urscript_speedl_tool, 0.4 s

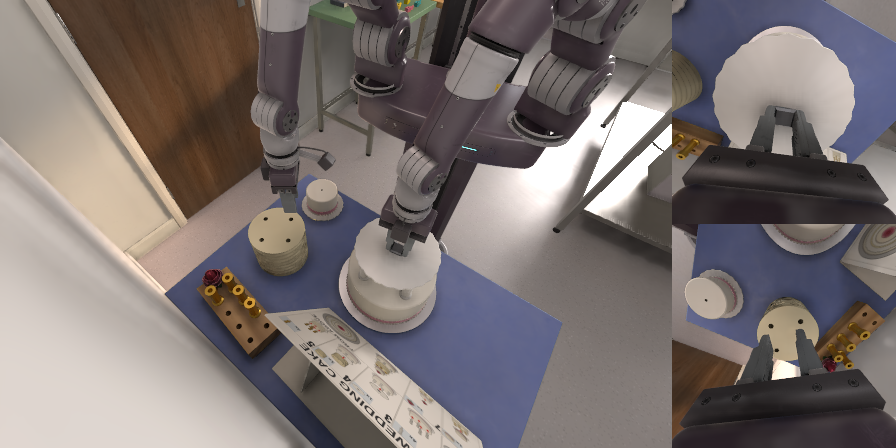R -101 532 461, 0 100 -1, 0 -1 -100, 34. L 138 564 359, 0 100 -1, 89 0 -46, 27. Base. Camera 765, 0 80 60, 100 0 0

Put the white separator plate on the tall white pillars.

speedl(in_tool([-0.005, 0.000, 0.002, 0.00, 0.01, -0.09]), a=5) # right
rq_move(163) # right
speedl(in_tool([0.001, 0.001, 0.000, 0.01, 0.00, -0.01]), a=5) # left
rq_move(255) # left
set_base([0.000, 0.000, 0.000])
